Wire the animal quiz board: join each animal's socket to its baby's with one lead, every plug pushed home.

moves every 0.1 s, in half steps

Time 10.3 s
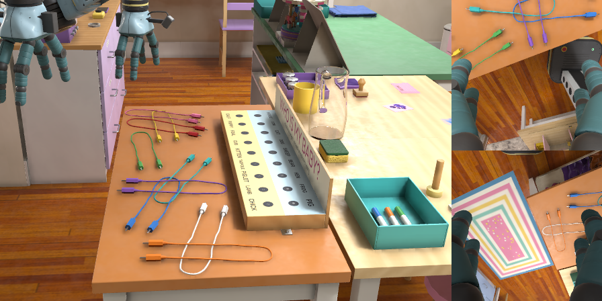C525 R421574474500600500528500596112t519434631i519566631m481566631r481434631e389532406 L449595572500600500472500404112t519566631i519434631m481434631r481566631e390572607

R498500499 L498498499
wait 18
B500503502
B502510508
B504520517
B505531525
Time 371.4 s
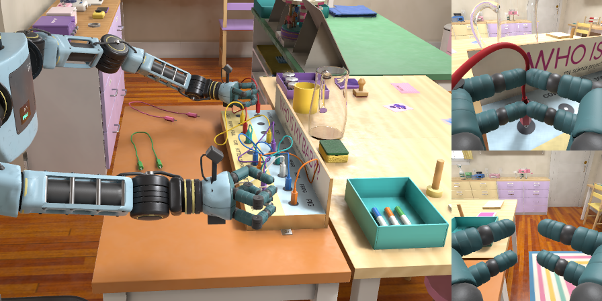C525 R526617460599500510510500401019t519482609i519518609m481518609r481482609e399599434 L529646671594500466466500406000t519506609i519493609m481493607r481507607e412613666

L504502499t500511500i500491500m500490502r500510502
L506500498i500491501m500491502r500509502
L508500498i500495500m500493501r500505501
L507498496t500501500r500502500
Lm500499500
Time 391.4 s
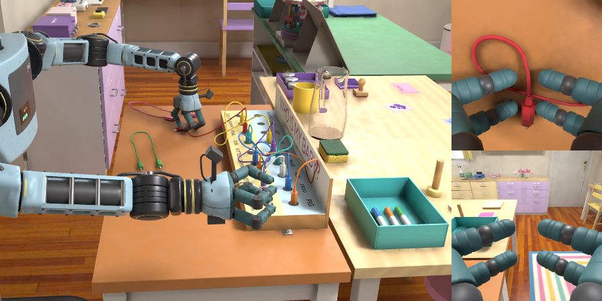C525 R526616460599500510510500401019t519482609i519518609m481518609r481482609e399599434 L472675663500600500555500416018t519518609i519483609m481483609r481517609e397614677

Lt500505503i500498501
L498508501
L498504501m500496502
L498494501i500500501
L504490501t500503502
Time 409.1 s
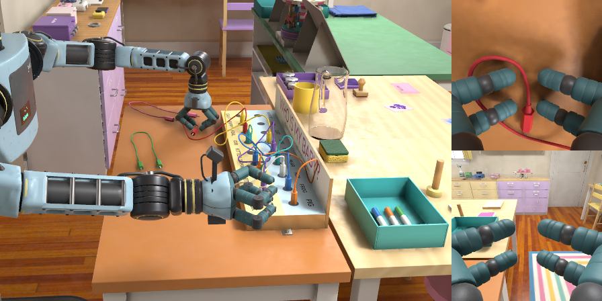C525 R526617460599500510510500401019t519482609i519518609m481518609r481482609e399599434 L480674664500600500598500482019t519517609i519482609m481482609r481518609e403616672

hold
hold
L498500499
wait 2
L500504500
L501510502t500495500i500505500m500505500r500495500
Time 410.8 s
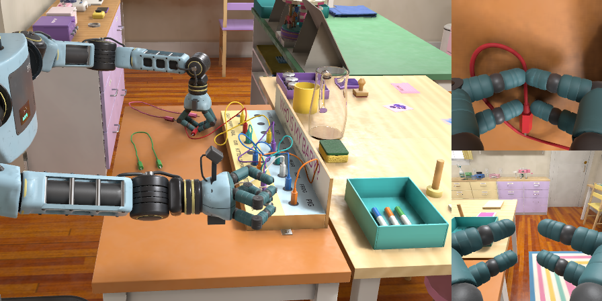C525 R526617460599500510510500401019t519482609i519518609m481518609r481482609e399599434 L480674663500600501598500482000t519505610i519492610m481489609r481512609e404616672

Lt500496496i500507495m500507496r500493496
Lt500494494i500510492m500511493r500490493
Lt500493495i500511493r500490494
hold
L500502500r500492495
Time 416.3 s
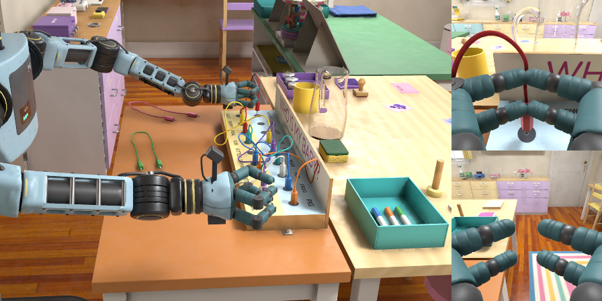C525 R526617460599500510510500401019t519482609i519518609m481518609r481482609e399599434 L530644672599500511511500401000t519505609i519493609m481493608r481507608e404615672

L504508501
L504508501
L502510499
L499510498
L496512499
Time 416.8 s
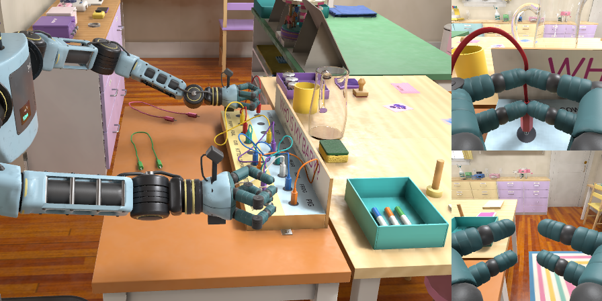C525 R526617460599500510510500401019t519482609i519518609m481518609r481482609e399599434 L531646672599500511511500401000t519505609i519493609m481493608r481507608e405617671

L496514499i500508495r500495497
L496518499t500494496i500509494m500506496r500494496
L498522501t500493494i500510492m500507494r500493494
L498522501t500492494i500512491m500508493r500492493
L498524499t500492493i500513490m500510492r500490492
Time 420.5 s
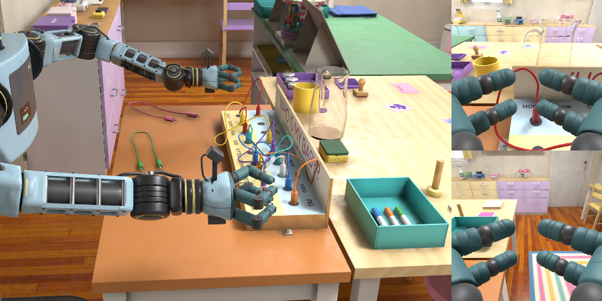C525 R526617460599500510510500401019t519482609i519518609m481518609r481482609e399599434 L515632675599500511511500401019t519518609i519482609m481482609r481517610e388608682

L496498499472488503500
L494496502454478506500
L489496505442474507500
L482496509437470511500
L473496515434468516500
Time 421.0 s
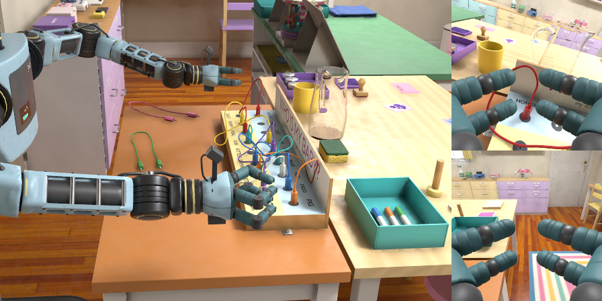C525 R526617460599500510510500401019t519482609i519518609m481518609r481482609e399599434 L514632676597507521522475406019t519518609i519482609m481482609r481517610e388607682

L466494519435466519500
L460496521435464521500
L456496522438462523500
L452496523440460524500
L450496522443460528500
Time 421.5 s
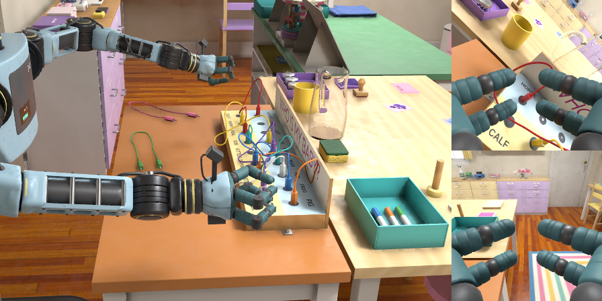C525 R526617460599500510510500401019t519482609i519518609m481518609r481482609e399599434 L506631681586536536551441438019t519518609i519482609m481482609r481517610e386603683

L446496523445458527500
L444496521446456529500e503478497
L442496522448452528500e507478496
L442494522449450528500e513476494
L439496520452448529500e515484496
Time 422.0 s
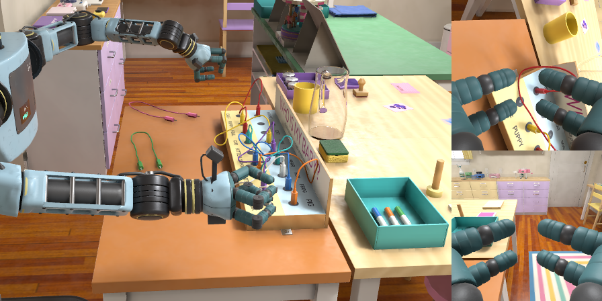C525 R526617460599500510510500401019t519482609i519518609m481518609r481482609e399599434 L495632686564566540576438482019t519518609i519482609m481482609r481517610e385598683

L439496520454446529500e517486493
L437496519456444528500
L437496519455442526500
L436496517457442524500
L439498518459440523500
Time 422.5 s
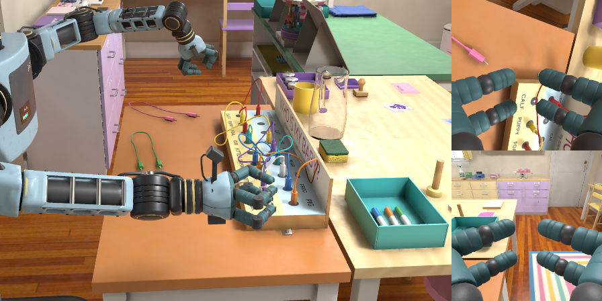C525 R526617460599500510510500401019t519482609i519518609m481518609r481482609e399599434 L481631689534587534584455531019t519518609i519482609m481482609r481517610e388596682

L443500517461440523500
L450506515460438521500
L458512513460438519500
L468522511461436519500
L475534509463438516500
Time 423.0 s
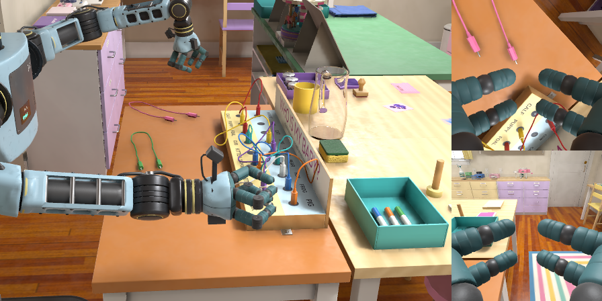C525 R526617460599500510510500401019t519482609i519518609m481518609r481482609e399599434 L471633692510598516566481573019t519518609i519482609m481482609r481517610e391596681

L485560506466446513500
L489582505473456509500
L495570503483472507500
hold
hold
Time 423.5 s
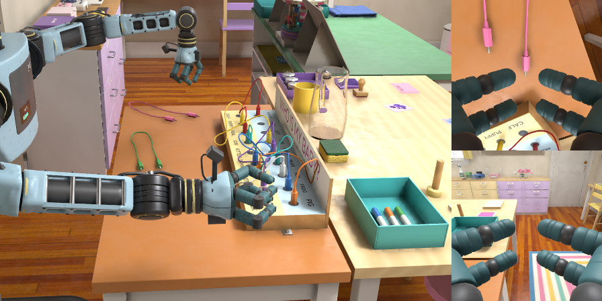C525 R526617460599500510510500401019t519482609i519518609m481518609r481482609e399599434 L469646692500600500543500590019t519518609i519482609m481482609r481517610e394599680

L498502499
hold
hold
L489532505e491504505
L481564507e484512508
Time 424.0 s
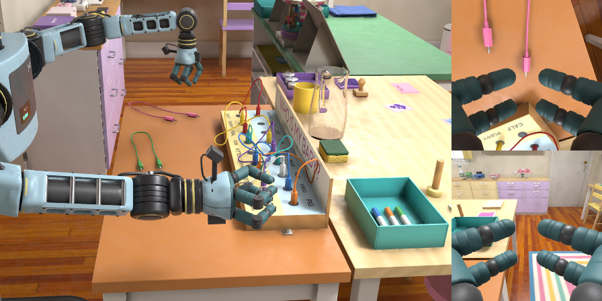C525 R526617460599500510510500401019t519482609i519518609m481518609r481482609e399599434 L469647692500600500543500591019t519518609i519482609m481482609r481517610e394599680

L476592511500502500500e478518510
L477600508
L481602507
L485598504499502498500
L488582503
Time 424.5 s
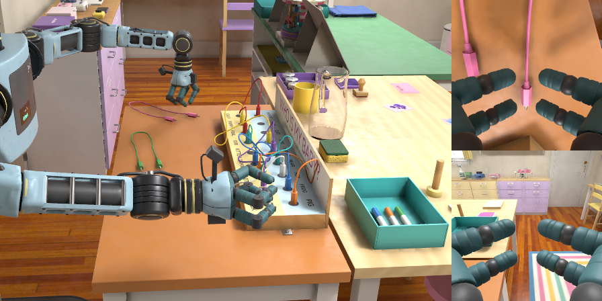C525 R526616460599500510510500401019t519482609i519518609m481518609r481482609e399599434 L465665694499600500543500590019t519518609i519482609m481482609r481517610e390604681

L492560502
L496538501
L498524499
L499514498
Lt500495500i500505500m500505500r500495500
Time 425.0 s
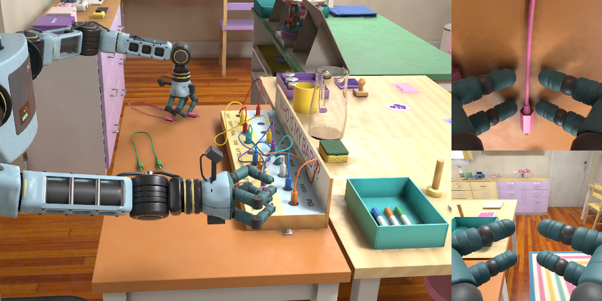C525 R526616460599500510510500401019t519482609i519518609m481518609r481482609e399599434 L464675694501600500544500590019t519518609i519483608m481483609r481517609e390606681

hold
L498512501
Lt500496501i500504501m500504501r500496501
Lt500496501i500504501m500504501r500496501
Lr500496501
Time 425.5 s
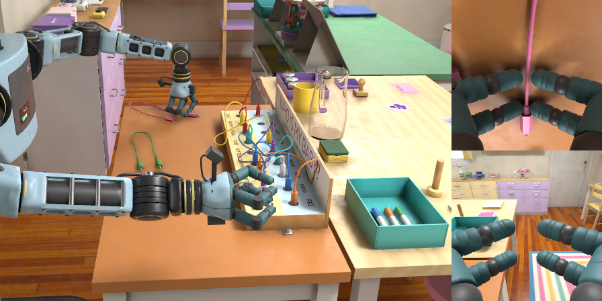C525 R526617460599500510510500401019t519482609i519518609m481518609r481482609e399599435 L465675694501600500544500590005t519510608i519489608m481489608r481511608e390606681

Lt500496501i500504501m500504501r500496501
Lt500496501m500498501r500502501
Li500504501
Lt500496501i500504501
Lt500496501
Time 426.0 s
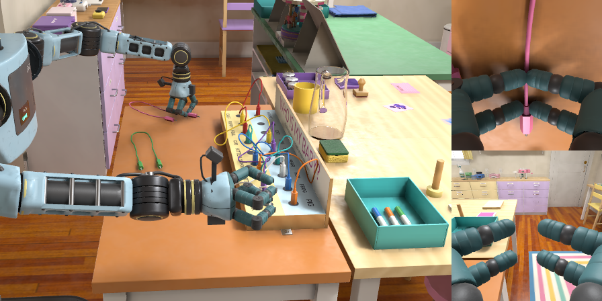C525 R526617460599500510510500401019t519482609i519518609m481518609r481482609e399599435 L465675694500600500544500590000t519506608i519493608m481489608r481510608e390606681

Lt500500501i500502501
Lt500499499i500503499m500504499r500496499
Lt500496497i500507496m500507496r500492496
Lt500494496i500509494m500510494r500490494
Li500509494
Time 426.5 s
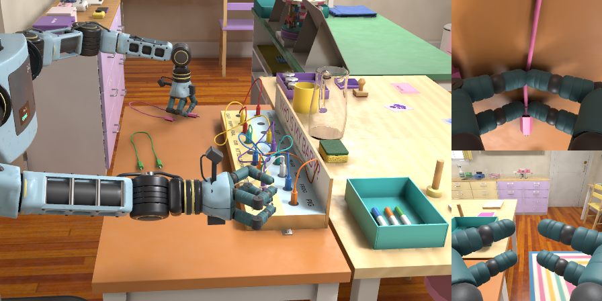C525 R526617460599500510510500401019t519482609i519518609m481518609r481482609e399599435 L465675694500600500544500590000t519506608i519493608m481491607r481508607e390606681

L499508502
L499504502
L499498502
L499488502500500500500
L499472502
L498452501t500495497i500508495m500506496r500494496
L498448499t500497498i500505497m500503498r500497498
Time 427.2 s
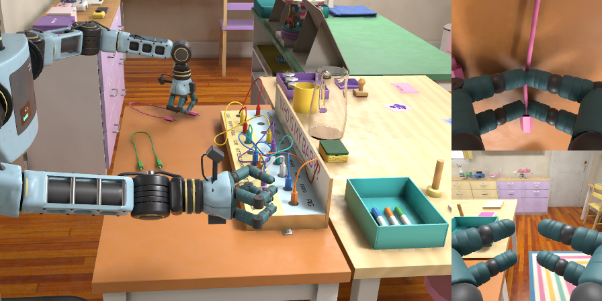C525 R526617460599500510510500401019t519482609i519518609m481518609r481482609e399600434 L465672694500600500544500590000t519506608i519493608m481491607r481508607e390605681

L498464499t500498499i500504498m500502499r500498499
hold
L498494501
Lt500497498m500503498r500497498
hold
hold
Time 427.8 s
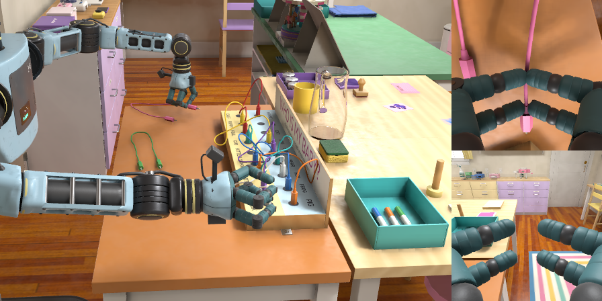C525 R526616460599500510510500401019t519482609i519518609m481518609r481482609e399599434 L465667694500600500544500590000t519506609i519493609m481491608r481509608e389604682

L499452498510510497500i500505497m500504498r500496498
L501408496521522492500
L504384491536536488500r500496497
L506394484545544484500t500496497i500507495m500505496r500495496
L513412480552548484500t500495496i500508494m500507495r500494495
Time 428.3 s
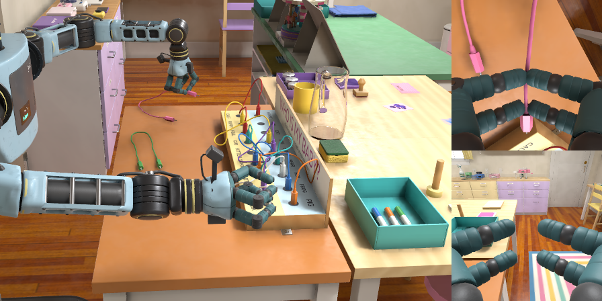C525 R526616460599500510510500401019t519482609i519518609m481518609r481482609e399599434 L465654694505599512555487583000t519506609i519493609m481491608r481509608e385601683

L519424476554550484500t500494496i500509494m500508495r500493495
L526430474554550484500t500494495i500510492m500509494r500492494
L529436469553550482500t500496497i500507495m500505497r500495497
L534442466553550482500t500497499i500504498m500502499r500498499e494490500
L538448463556550483500
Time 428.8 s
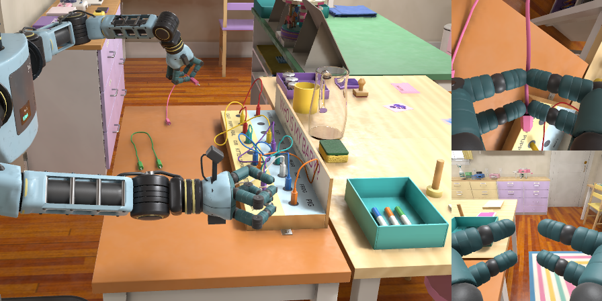C525 R526617460599500510510500401019t519482609i519518609m481518609r481482609e399599434 L471638689529584545575451543000t519506609i519493609m481491608r481509608e381599684

L542454462556548483500t500497498i500504497r500497498
L546458461556548483500i500505497
L547464460556548483500
L548470462557548483500
L548478464558546485500
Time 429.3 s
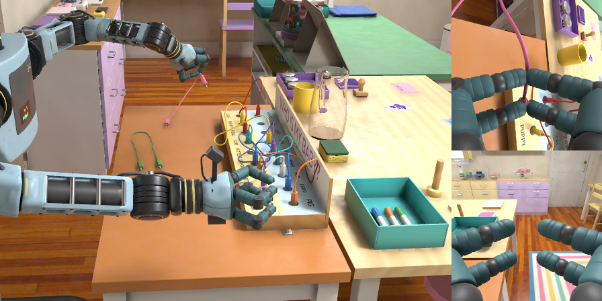C525 R526617460599500510510500401019t519482609i519518609m481518609r481482609e399599434 L481629682556558559575434494000t519506609i519493609m481493608r481507607e382599684

L551484466558546485500t500496498m500502499r500498499
L553490467558546485500t500496497i500506496m500503498r500497499
L554496469560546486500i500507495r500497498
L557500472561546488500t500495497i500508495m500504498r500496498
L560504476561546490500t500495496i500508494m500504497
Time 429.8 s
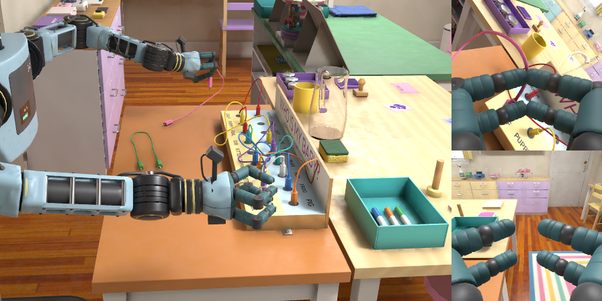C525 R526617460599500510510500401019t519482609i519518609m481518609r481482609e399599434 L493626675579527555559441445000t519506609i519493609m481493607r481506607e384601683

L564504477560546492500t500494496i500509494m500505497r500496497
L565504481561546494500t500494495i500510493m500505496r500495496
L560504484561546496500t500493495m500506496e517500495
L553506490562546498500i500511492r500494496e510498497
L538516496561546502500t500492494m500507495e502500499
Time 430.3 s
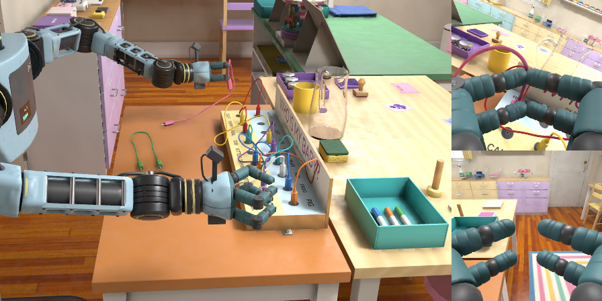C525 R526617460599500510510500401019t519482609i519518609m481518609r481482609e399599434 L507626670594504533533471410000t519505609i519493609m481494607r481506607e388603682

L525534500557544505500i500512491r500493495e496512499
L511570503543536505500i500512490m500507494e501524498
L502598506528524505500t500492493m500508494r500492494e513532493
L497588505e514528492
Le513514494
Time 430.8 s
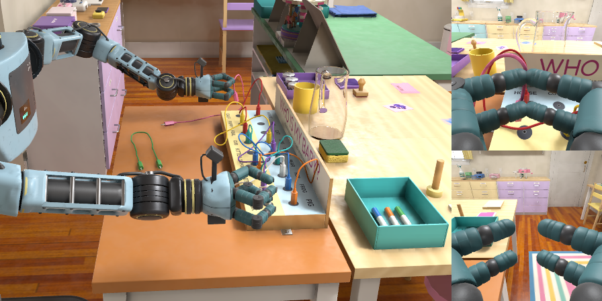C525 R526617460599500510510500401019t519482609i519518609m481518609r481482609e399599435 L510639669599500511511499401000t519505609i519493609m481494607r481505606e388607682

hold
hold
L498498501500500500500
hold
hold
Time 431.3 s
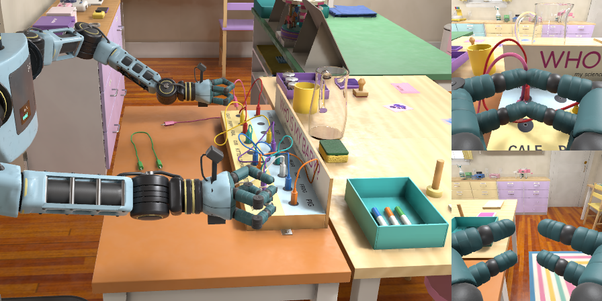C525 R526617460599500510510500401019t519482609i519518609m481518609r481482609e399599434 L510642669599500511511500401000t519505609i519493609m481494607r481505606e389607681

L498496501498502501500
L496486501496514507500
L492474502490528517500
L483472505487538530500
L470478506484540541500
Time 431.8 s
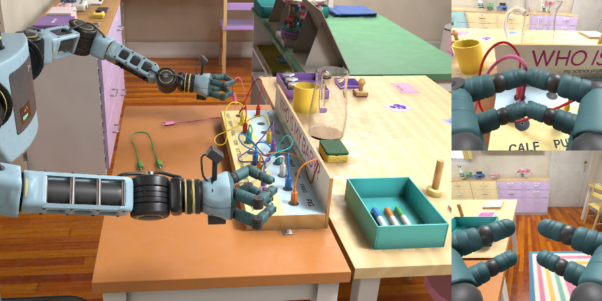C525 R526617460599500510510500401019t519482609i519518609m481518609r481482609e399599434 L509638669599510496496495400000t519505609i519493609m481494607r481505606e385605683

L462488506486532547500
L458492505488522547500
L459492503491516544500
L454492500491510550500e482462503
L449494501489502561500e486476502
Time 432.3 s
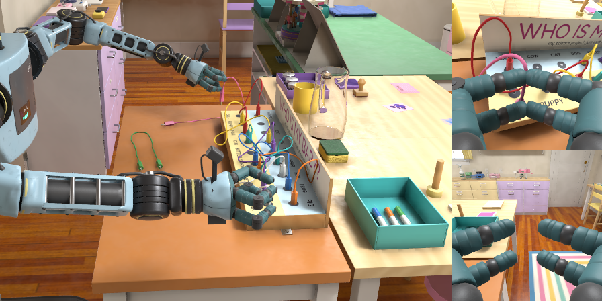C525 R526617460599500510510500401019t519482609i519518609m481518609r481482609e399599434 L501638669589541479485483403000t519505609i519493609m481494607r481505606e378598685

L445494502489494569500e492478500
L445494502490486573500e512478497
L446494500492480572500e525472493
L450494497492474572500e534462489
L451496496494470570500e548462485
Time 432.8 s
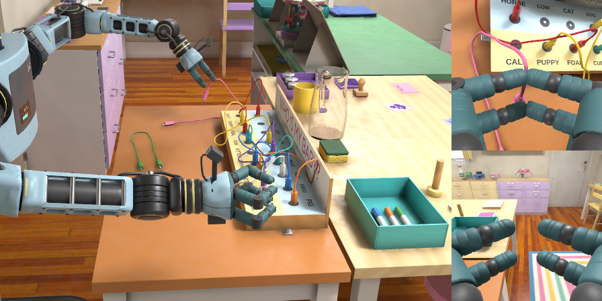C525 R526617460599500510510500401019t519482609i519518609m481518609r481482609e399599434 L490638670561577483507474404000t519505609i519493609m481494607r481505606e379593684

L453498496496466569500e555454479
L459512494500464568500e568458474
L465526493502462568500
L473548493505460565500
L481570493507460564500e599496453
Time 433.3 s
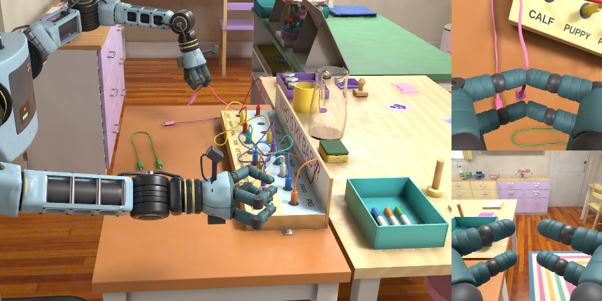C525 R526617460599500510510500401019t519482609i519518609m481518609r481482609e399599434 L482643669522597494542485410000t519505609i519493609m481494607r481505606e391585679

L488600495508464554500e595518454
L495630495508474539500e582538459
L497630497506484521500e558538470
L498606499e537536482
L496572499501498502500
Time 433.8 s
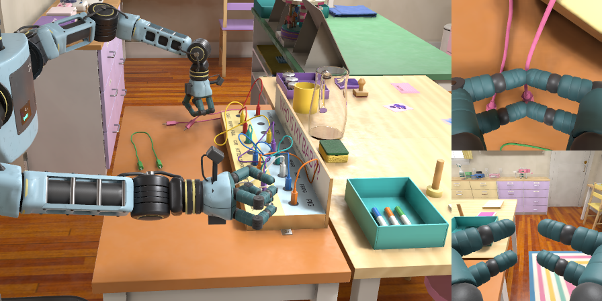C525 R526617460599500510510500401019t519482609i519518609m481518609r481482609e399599434 L480665669500600500557500418000t519505609i519493609m481494607r481505606e406591672

L496548501
L498530501t500494495i500510492m500505496r500495496
Lt500502498i500501496m500498499r500502499
Lt500510500i500492499m500490502r500510502
Lt500512500i500489500m500489502r500512502
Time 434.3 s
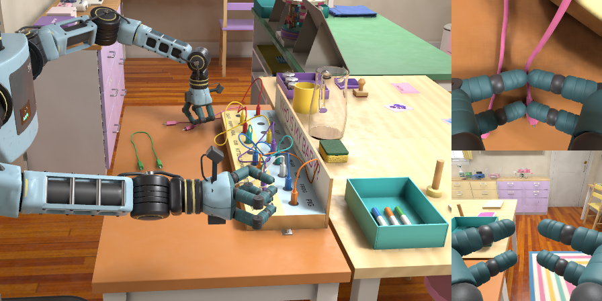C525 R526617460599500510510500401019t519482609i519518609m481518609r481482609e399599434 L480672669500600500557500418004t519511608i519491608m481490607r481510607e407593672

hold
hold
hold
hold
Lm500499500
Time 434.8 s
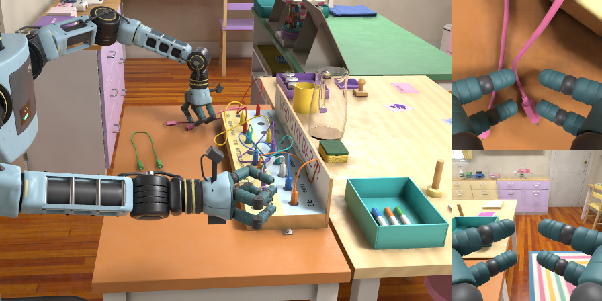C525 R526617460599500510510500401019t519482609i519518609m481518609r481482609e399599434 L480672669500600500557500418019t519518609i519483609m481483609r481518609e407593672

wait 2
L494494500500482500500
L490490501500464500500
L482492496500448500500e487506512
L479496491500446500500
L480506489500460500500
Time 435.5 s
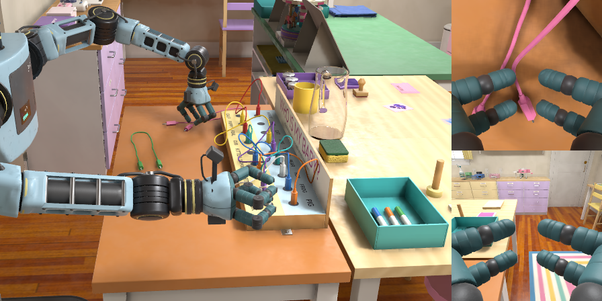C525 R526617460599500510510500401019t519482609i519518609m481518609r481482609e399599434 L479671668500600500574500433019t519518609i519483609m481482609r481518609e405594673

L485516490
L492520492
L497518497
L503512505
L508506514
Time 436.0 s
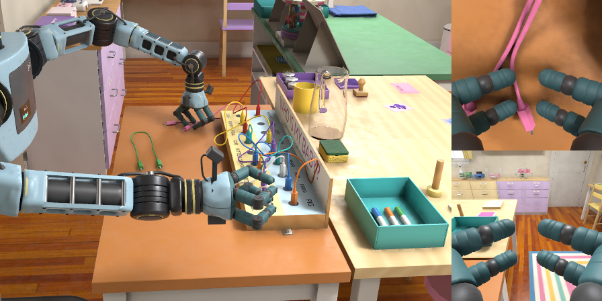C525 R526617460599500510510500401019t519482609i519518609m481518609r481482609e399599434 L477674667500600500580500440019t519518609i519483609m481482609r481518609e404595674

L511502520
L512502522
hold
L505500509
Li500499501
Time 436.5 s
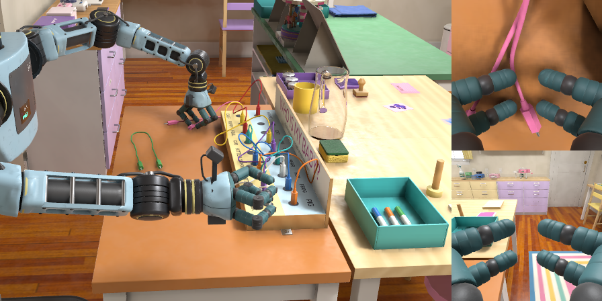C525 R526617460599500510510500401019t519482609i519518609m481518609r481482609e399599434 L479674670500600500580500440018t519518609i519483608m481482609r481518609e406596673

hold
hold
hold
L497500505500486500500i500499501
L496498507500470500500i500498502
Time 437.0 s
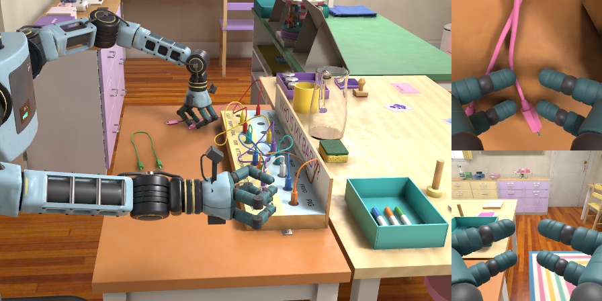C525 R526617460599500510510500401019t519482609i519518609m481518609r481482609e399599434 L479674670500600500581500441019t519518609i519483609m481482609r481518609e406596672

L494500510500458500500
L492500510500456500500i500500501
L494500508500466500500i500500499
hold
hold
